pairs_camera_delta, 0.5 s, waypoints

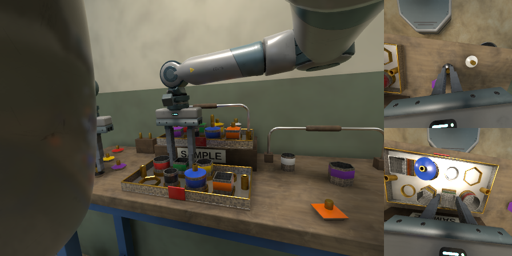R -29 106 552, 6 98 19, -94 -1 35, 51. L -315 130 599, 7 98 19, -99 5 9, 12. Camera 256, -6 -98 -20

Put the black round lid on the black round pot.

R: position x=+32 y=-43 z=-20 rotation rx=-0.2 ry=+0.1 rz=-0.3 | L: position x=+39 y=-23 z=-23 rotation rx=-0.2 ry=+0.0 rz=-0.1 grip=-12
